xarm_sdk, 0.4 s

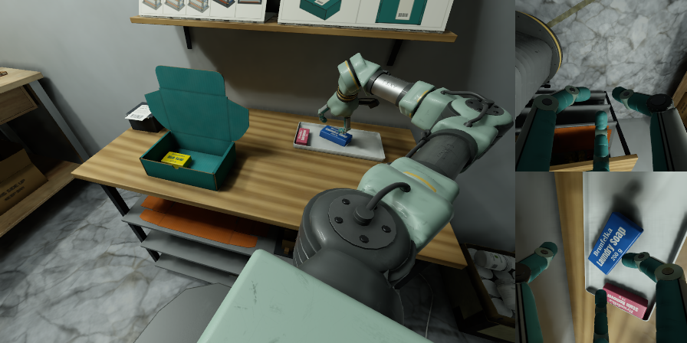R 175 -827 93, 13 -48 -87, 24 86 -44, 83, tips 0 -70 147, 34 19 147, -34 19 146. L 437 234 150, 17 0 -98, 63 77 11, 34, tips 0 25 146, 21 -13 147, -21 -12 146. Base. Head -60 43. Camera 65 -73 502, 37 -63 -68, -86 -50 0
right.set_servo_cartesian([175.1, -827.4, 92.7, -152.9, 13.0, 171.0])
right.set_gripper_position(496)
right.move_thumb(0.0, -69.9, 146.6)
right.move_index(34.4, 19.3, 146.8)
right.move_middle(-33.8, 19.3, 146.2)
left.set_servo_cartesian([436.8, 233.8, 150.2, 173.5, 7.6, 139.5])
left.set_gripper_position(203)
left.move_thumb(0.0, 25.4, 146.4)
left.move_index(21.4, -12.7, 146.6)
left.move_middle(-21.5, -12.3, 146.4)
base.move(0.0, 0.0, 0.0)
head.move(-59.7, 43.0)

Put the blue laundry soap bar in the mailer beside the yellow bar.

right.set_servo_cartesian([170.1, -824.8, 68.2, -168.5, 5.7, 168.7])
right.move_thumb(0.0, -69.2, 146.3)
right.move_index(34.6, 19.3, 146.8)
right.move_middle(-33.5, 19.5, 146.4)
left.set_servo_cartesian([436.8, 233.5, 150.3, 173.5, 7.6, 139.5])
left.set_gripper_position(199)
left.move_thumb(0.0, 24.9, 145.8)
left.move_index(21.3, -12.5, 146.6)
left.move_middle(-21.8, -12.6, 145.9)
